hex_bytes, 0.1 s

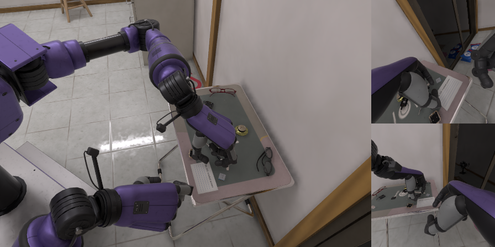R -61 756 378, 14 77 63, 98 -2 -19, 19, tips 29 50 196, 29 115 198, 11 76 130, -17 70 115, -38 68 104. L 100 804 483, -2 99 -11, -96 1 28, 6, tips 30 -58 194, 31 -106 195, 11 -76 127, -17 -70 113, -38 -69 102. Camera 844, 0 76 65, 100 0 0

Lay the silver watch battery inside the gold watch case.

800801800800800800E2880080080080080080080080080080080080080080080085A7478157FE7CD831F8A8037A97F280C8547EC8017FF7CA8047F27C18027F87D1
